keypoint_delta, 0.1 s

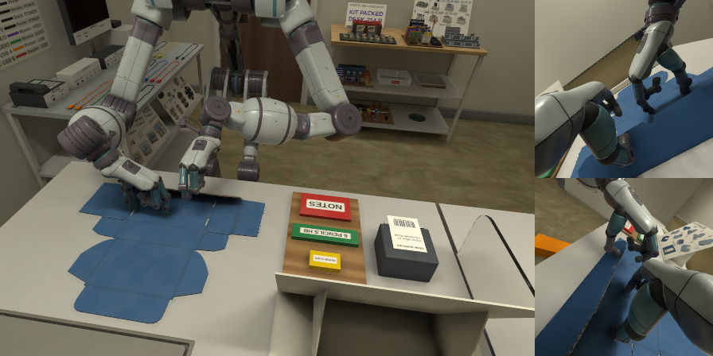R -313 658 713, 1 100 -1, 98 -1 -19, 51, tips 21 9 153, 21 107 154, 8 55 93. L -189 631 734, -5 94 -34, 16 35 93, 26, tips 24 -26 133, 25 -90 135, 8 -55 93. Base. Camera 681, 2 61 79, 100 -3 0

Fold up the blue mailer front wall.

R500520501495499502505499502t501500501i503502501m501500500 L497511478501500514503509520t500500499i499500501m501500500 B500500500
